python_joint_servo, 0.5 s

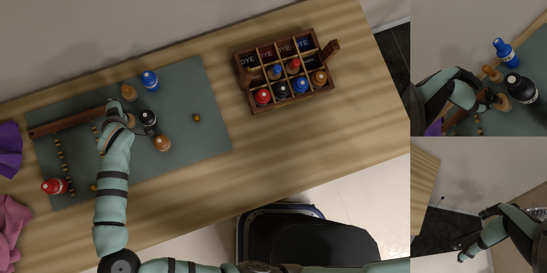R joints 126 121 -97 130 -124 89 -152, 418 -404 1053, 0 0 -100, 96 -30 0, 81, tips 13 -10 103, 18 89 104, 3 90 105. L joints 25 104 -27 88 97 -49 47, 504 594 915, 1 0 -100, -91 -41 -1, 38, tips 13 -14 105, 18 -64 105, 4 -64 105. Torso joints 181. Base. Camera 315 356 1978, 12 0 -99, 1 -100 0
right.servo_j([2.197, 2.113, -1.692, 2.276, -2.164, 1.548, -2.658])
right.gripper.move(0.081)
right.move_thumb(0.013, -0.010, 0.103)
right.move_index(0.018, 0.089, 0.104)
right.move_middle(0.003, 0.090, 0.105)
left.servo_j([0.429, 1.821, -0.476, 1.542, 1.696, -0.863, 0.828])
left.gripper.move(0.038)
left.move_thumb(0.013, -0.014, 0.105)
left.move_index(0.018, -0.064, 0.105)
left.move_middle(0.004, -0.064, 0.105)
torso.move(0.181)
base.move(0.000, 0.000, 0.000)

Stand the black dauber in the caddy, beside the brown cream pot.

left.servo_j([0.431, 1.821, -0.476, 1.549, 1.689, -0.867, 0.839])
left.move_thumb(0.013, -0.015, 0.105)
left.move_index(0.018, -0.065, 0.105)
